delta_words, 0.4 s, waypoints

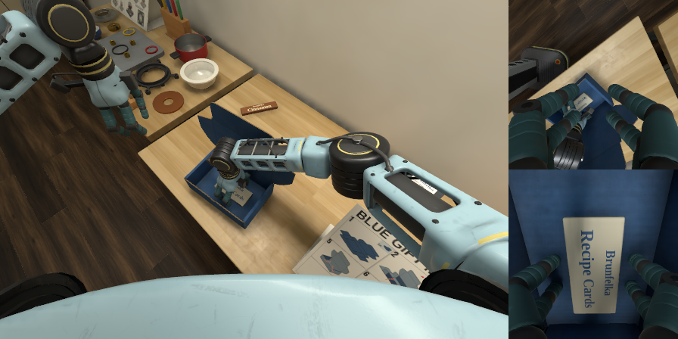R -70 678 301, 0 100 0, 60 0 80, 76, tips 18 -44 131, 19 47 131, -19 47 131, -19 -47 131. L -273 379 337, 0 100 0, -15 0 99, 32, tips 18 24 131, 19 -24 131, -19 -23 132, -19 24 132. Base. Head 0 60. Camera 695, 0 87 49, 100 0 0

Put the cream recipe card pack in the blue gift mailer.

R up 11 close 7t500505500i500492500m500491500r500507500 L right 0 open 1i500500500m500500500r500500500 B500500500
